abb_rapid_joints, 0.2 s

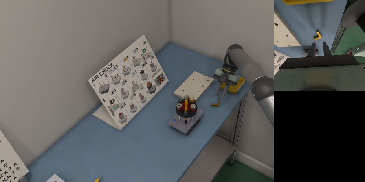R joints -1 51 -32 65 45 93 37, 635 -66 65, -16 46 -87, -93 -36 -2, 24. Torso joints 435. Base. Camera -197 790 1256, 64 -31 -70, -51 -85 -9
MoveAbsJ [-1.1,51.2,-31.6,64.9,44.8,93.1,36.9], vmax, fine, tool0;
g_MoveTo 24.1;
Set_torso [435.1];
Set_base [0.0,0.0,0.0];

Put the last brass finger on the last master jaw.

MoveAbsJ [1.3,56.1,-28.8,55.7,41.1,101.0,30.4], vmax, fine, tool0;
Set_base [0.0,0.1,0.0];
